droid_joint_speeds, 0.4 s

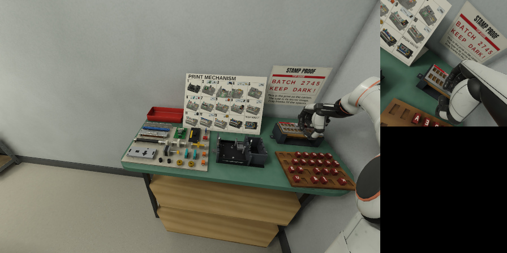R joints 23 14 86 9 58 -58, 685 -169 89, 1 -1 -100, 99 15 1, 9, tips 24 45 155, 25 88 157, 9 62 105, -14 57 93, -30 55 84. Torso joints 304. Base. Camera 25 180 535, 77 22 -60, 28 -96 0

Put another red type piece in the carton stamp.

[0.07, -0.49, 0.77, 0.26, -0.19, -0.31, 0.94, 0.000, 0.000, 0.000, 0.000, 0.000, 0.000, 0.000, 0.000, 0.000, 0.000, 0.000, 0.000, 0.000, 0.000, 0.000, 0.000, 0.000, 0.000, 0.000]
